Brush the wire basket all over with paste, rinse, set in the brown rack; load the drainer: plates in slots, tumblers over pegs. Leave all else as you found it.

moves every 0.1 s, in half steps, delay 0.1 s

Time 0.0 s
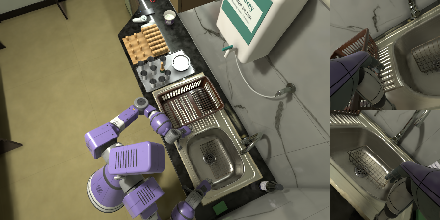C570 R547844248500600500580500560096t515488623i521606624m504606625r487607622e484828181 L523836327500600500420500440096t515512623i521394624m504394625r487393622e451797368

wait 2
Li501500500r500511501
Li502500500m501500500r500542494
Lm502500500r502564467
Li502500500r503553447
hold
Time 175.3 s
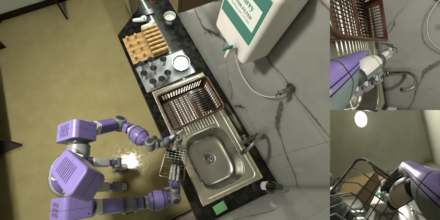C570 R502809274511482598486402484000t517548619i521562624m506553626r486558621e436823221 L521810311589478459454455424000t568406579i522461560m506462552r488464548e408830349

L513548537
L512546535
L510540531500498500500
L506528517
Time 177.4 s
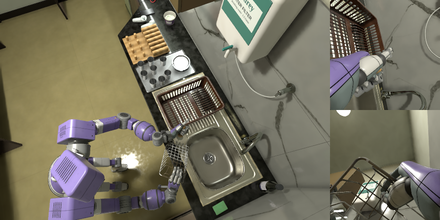C570 R507802270531473591502404471000t517548619i521563624m503552626r486558621e423834221 L533804326596492474473463411000t568406579i522461560m505462552r488464548e420820350

R520512483524504531500 L515492504507492507500
R522514485522500534500t502511495m502486492 L513492504507492509500
R523516489521500536500 L513490504507494511500
R523518491521500536500 L513488506507494511500
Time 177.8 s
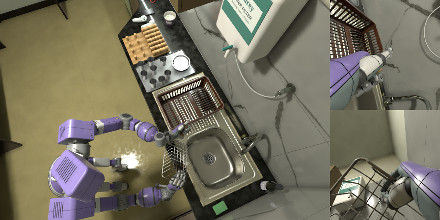C570 R512804266541467585523413456000t516548619i521562624m504553626r486558621e417837225 L536802327598500479480466408000t568406579i522461560m505462552r488464548e424817348

R523520493518498534500m500488493e478512519 L513490508505494509500
R524522497516496534500 L513492506505494509500e518494480
R524524499515496536500 L513494506505494511500e515496476
R524524501513496537500t502511495m503485491 L513492506505494511500e515492478
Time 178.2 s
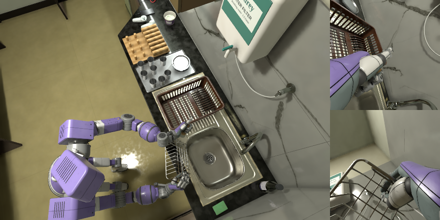C570 R517809265548468582545429446000t515548619i521562624m501552625r486558621e414839227 L539800329598508484487469406000t568406579i522461560m505462552r488464548e428815344

R523528503511494539500 L513492506505496511500e516490480
R523530505511492537500 L513494506505496511500e516490482
R523530507511492537500m500489494 L513494506505496511500e516488482
R523534509509492539500m499490495 L515496508506498513500e516488482
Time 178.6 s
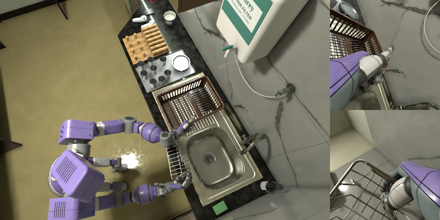C570 R523816266551475582565449444000t516547619i521562624m506553626r486558621e412840226 L542799331598517487492472404000t568406579i522461560m505462552r488464548e431813340

R522536511507490537500 L515498508504498514500e514488482
R522540513505488538500 L513500508504498514500e514488484
R522538515503488538500m500488493 L513502506503500512500e512488484
R518538516503488538500 L515506506501502512500e510488487
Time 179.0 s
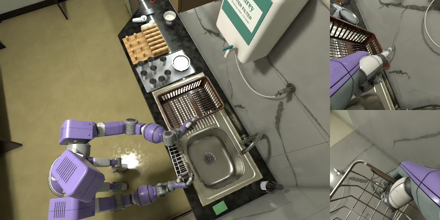C570 R528824269550486586581472448000t515548619i521562624m505553626r486559621e415839219 L545799332596526489496475403000t568406579i522461560m505462552r488464548e434810337

R516538516500488536500 L517510506502504514500e510488487
R511536511498492536500 L517514506501504512500e510492485
R504528503496498537500 L517516504499506510500e508496481
R491518495492506535500t503511495m499489494 L514522500499508510500e504500479
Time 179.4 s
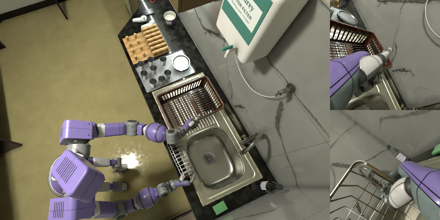C570 R531833272546500589589495454000t515548619i521562624m506553626r486559621e419835210 L549802334593535487495476403000t568406579i522461560m505462552r488464548e437808333

R484508486488514534500 L514526500499510508500e502502480
R480504484488516534500 L514530498497510506500e500506480
R480502484488516536500m501487492 L514532498497510504500e500510480
R480504484490516535500 L512534497496512502500e498512480
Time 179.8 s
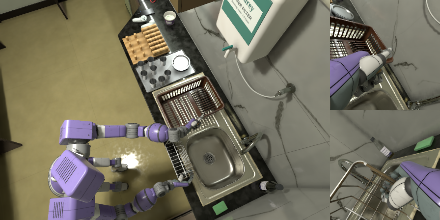C570 R527836269552519583582513445000t515548619i521562624m503553626r486559621e419835204 L552808333589540479489473404000t568406579i522461560m505462552r488464548e437809329

R478502487492516535500 L512534497496512502500e496510480
R478502489492516535500m502486492 L510528497496510502500e498506482
R478504489492516535500 L506520497496506500500e498506486
R477504491494516537500m501487493 L502510498
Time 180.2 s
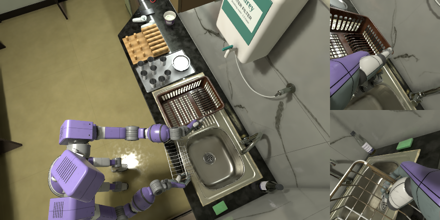C570 R523837266555538575569529434000t515548619i521562624m506553626r486559621e421833205 L554815332587541471482471406000t568406579i522461560m505462552r488464548e436811325

R477506493496516537500m497493497 L500502500500500500500
R477510493498516536500m497492496 L500500500
R477510493498516536500t503510496m500488493
R475510495498516536500
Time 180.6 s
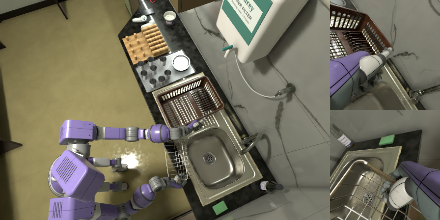C570 R517840264551554567551544426000t515548619i521562624m505554626r486558621e425832210 L554816332587540470482470406000t568406579i522461560m505462552r488464548e436811325

R475512497500516536500e523486523
R476512499502516536500m501487493e529478508
R476514499503516538500e531474504
R476516499503516538500e531474502
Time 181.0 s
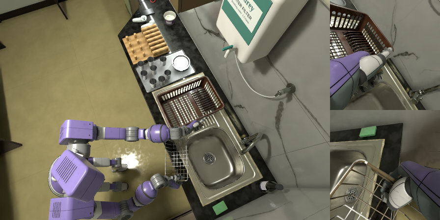C570 R512843263542567561528555421000t515548619i521562624m503553625r486558621e430828213 L554816332587540470482470406000t568406579i522461560m505462552r488464548e436811325

R474516503504516536500m502486492e528472499
R474522503506516535500e522478499
R476526503508514535500m501487493e518482502
R480526504508512529500t500510496m497493497r501496498e514486500
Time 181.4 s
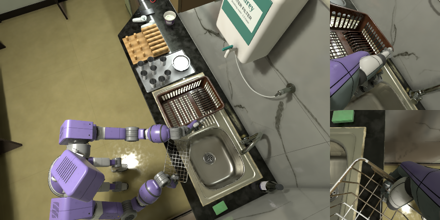C570 R506848263530575559502561421000t518548619i522562624m508553626r487558621e435823213 L554816332587540470482470406000t568406579i522461560m505462552r488464548e436811325

R486518504505510522500m498491496e508490503
R492510501m502486492
R498504500502500504500
Rt500509496m501487493
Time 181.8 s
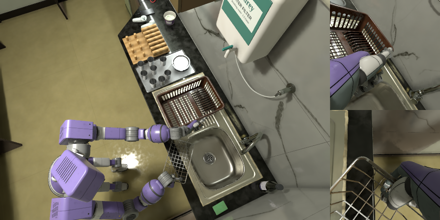C570 R503851264524577559490563423000t517549619i521563624m505553626r487558621e437822214 L554816332587540470482470406000t568406579i522461560m505462552r488464548e436811325

Rm500489494
R500500500502500498500
R500510500501496494500m498490495 L500500498
R500522498501494492500m500488493 L499506494
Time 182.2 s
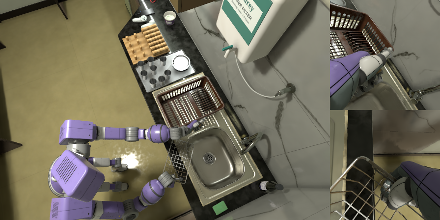C570 R503852264524576560490563423000t517549619i521563624m504553626r487558621e436822213 L554816332587540470482470406000t568406579i522461560m505462552r488464548e436811325

R500524498 L498530480502496500500
R500518498500498496500m502487492 L494558466504494500500
R500512500500498498500 L491582461502498500500
Rm500488494 L490590465500504500500
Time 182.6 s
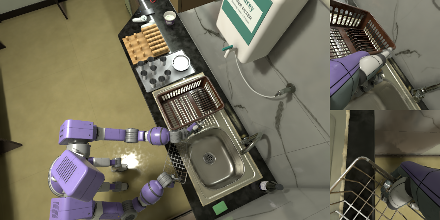C570 R503857264525576560495563422000t517549619i521563624m507553626r487558621e434824213 L554824327587541473484472405000t568406579i522461560m505462552r488464548e434815321

Rm497493497 L490570467498504502500
Rt498509497m498491496 L490542465498504502500e489514495
Rm501487493 L493514473e495506505
L494506485e497504504
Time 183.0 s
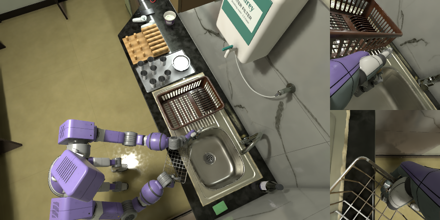C570 R503857263525576560495563422000t517549619i521563625m505554626r487558621e434824212 L552837320586541470481471406000t568406579i522461560m505462552r488464548e431818320

L497504488e498502500
hold
hold
hold
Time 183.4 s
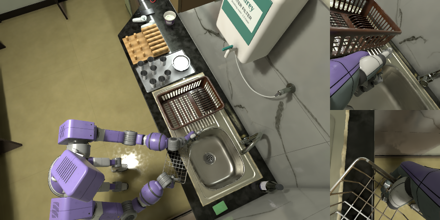C570 R503857263525576560495563422000t516549619i521563625m503553626r486558621e434824212 L551837319585542469480472406000t568406579i522461560m505462552r488464548e431819320

L491512495496496499500
Rm502486492r501496498 L488520497494494497500
L492528501
L497526504
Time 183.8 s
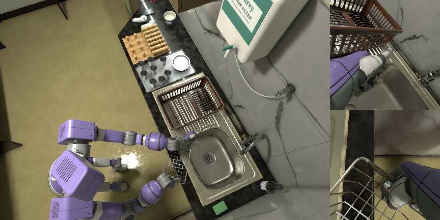C570 R503857263525576560495563422000t516549619i521563625m504553626r486559621e434824212 L550839319586540468479470407000t568406579i522461560m505462552r488463548e430821321

Rt499508496m500488493 L500500502
R500498504 L500472500
L499478494
L497504492
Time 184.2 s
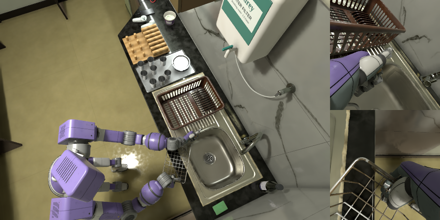C570 R503856264525576561496563423000t516549619i521563625m504553626r486559620e434824212 L550839320586539469480470407000t568406579i522461560m505462552r488464549e430821321

Rm501487493r501497499 L500522498
L500518504
L500494504
Rt500508497m502486492 L498472500
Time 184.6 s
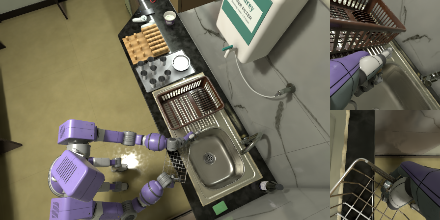C570 R503857264525576560496563422000t515549619i521563625m503553625r486559621e434824212 L550842320586540469481470407000t568406579i522461560m505462552r488464549e429821320

L499482494
L499510492
Rm499489495r501496498 L500520500
L501516508
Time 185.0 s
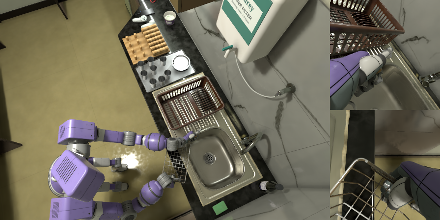C570 R503857263525576560495563423000t516549619i521563625m506553626r487559621e434824212 L550840319587540469480470407000t568406579i522461560m505462552r488464549e429821320

L500494504
Rm501487493 L498474496
L497486490
L499512492
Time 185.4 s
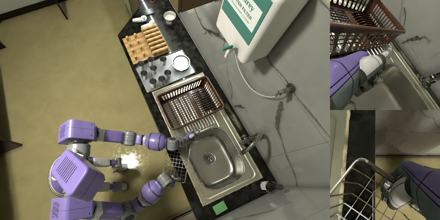C570 R503856264525575561496563423000t516548619i521563625m505553626r486559620e434824212 L550839320587539469481470407000t568406579i522461560m505462552r488464549e429821320

Rm500488494r501497499 L502520502
L501512510
L499490504
L497476494
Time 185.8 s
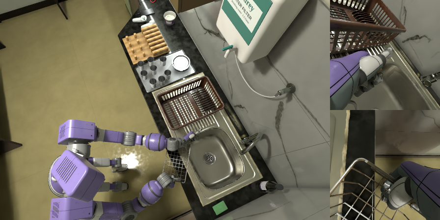C570 R503857264525576560496563423000t516549619i521563625m506554626r487559621e434824213 L550841320587540469481469407000t568406579i522461560m505462552r488464549e429821320

L499490488
L499516492
L500518502
L501506510
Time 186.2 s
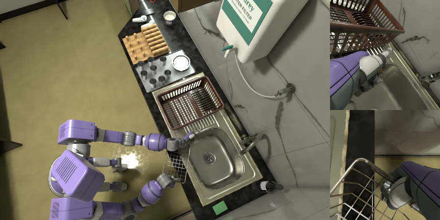C570 R503857263525576560495563423000t516549619i521563625m506554626r487559621e434824212 L550841319587539469480470407000t568406579i522461560m505462552r488464549e429821320

L500488504
L497478492
L497494488
L499520492
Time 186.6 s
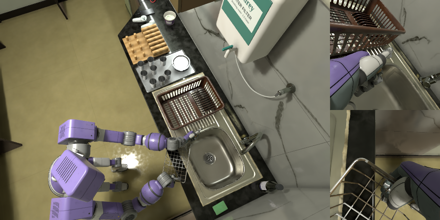C570 R503856263525576561496563423000t516548619i521563625m506554626r487559621e434824212 L550838319587539469481470407000t568406579i522461560m505462552r488463549e429821320

L500518504
L501502512
L500484504e503494508
L497478490
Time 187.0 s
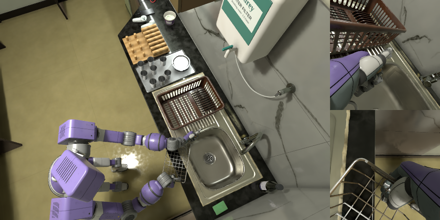C570 R503857264525576560495563422000t516549619i521563625m506554626r487559621e434824213 L550841321587540469481469407000t568406579i522461560m505462552r488464549e430820321

L496500486
L499526490
L500516504
L501496512
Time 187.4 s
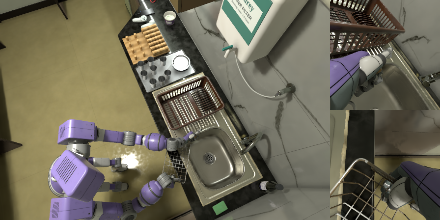C570 R503857263525576560495563423000t516549619i521563625m506554626r487559621e434824212 L550841319586540469481470407000t568406579i522461560m505462552r488464549e429821320

L500482504
L499482490
L496506486
L495528493
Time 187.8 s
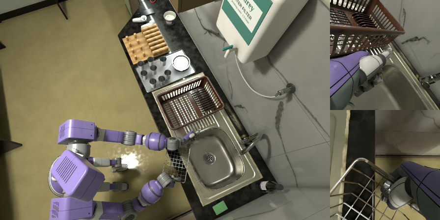C570 R503856263525576560495563423000t516549619i521563625m506554626r487559621e434824212 L550838319587539469481470407000t568406579i522461560m505462552r488463549e430821320

L487524508
L472506520
L447492525
L430480523
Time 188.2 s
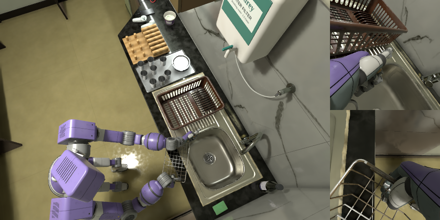C570 R503857264524576560496563422000t515548619i521563625m506554626r487560621e434824213 L546841322587540469481469407000t568406579i522461560m505462552r488464549e424826323

L451486512
hold
L500500500
hold
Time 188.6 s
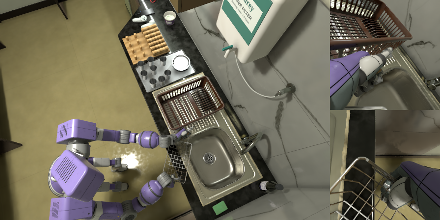C570 R503857264525576560495563422000t516549619i521563625m506553626r487559621e434824213 L537839324587540470481469407000t568406579i522461560m505462552r488464549e419830325

hold
L483494496
L469492492
L474508489
